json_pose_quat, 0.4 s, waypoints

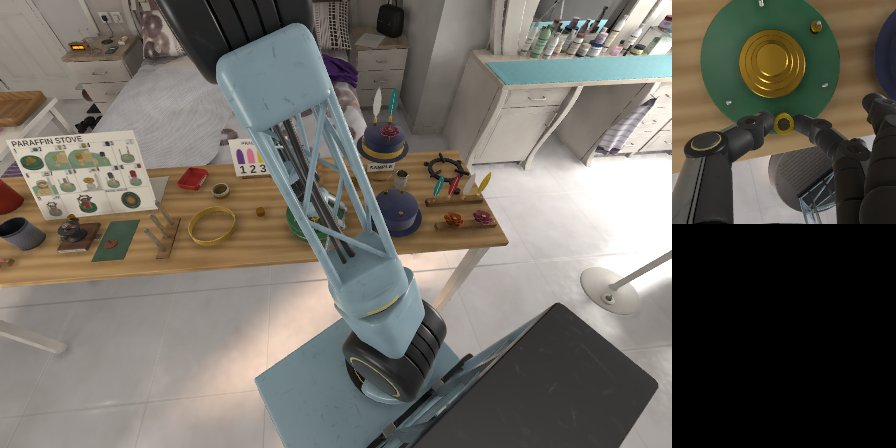R 542 -130 130, 22 -26 -94, -67 -74 5, 18, tips 0 -22 176, 30 95 176, 0 19 178, -30 95 176. Base. Camera 2 161 870, 50 -35 -79, -57 -82 0
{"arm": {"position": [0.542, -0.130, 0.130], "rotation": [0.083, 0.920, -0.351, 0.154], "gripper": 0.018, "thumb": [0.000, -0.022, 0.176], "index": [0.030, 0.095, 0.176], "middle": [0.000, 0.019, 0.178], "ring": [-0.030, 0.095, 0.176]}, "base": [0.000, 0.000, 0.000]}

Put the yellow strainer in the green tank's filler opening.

{"arm": {"position": [0.542, -0.130, 0.128], "rotation": [0.084, 0.921, -0.350, 0.152], "gripper": 0.003, "thumb": [0.000, -0.011, 0.172], "index": [0.030, 0.094, 0.176], "middle": [0.000, 0.002, 0.171], "ring": [-0.030, 0.094, 0.176]}}
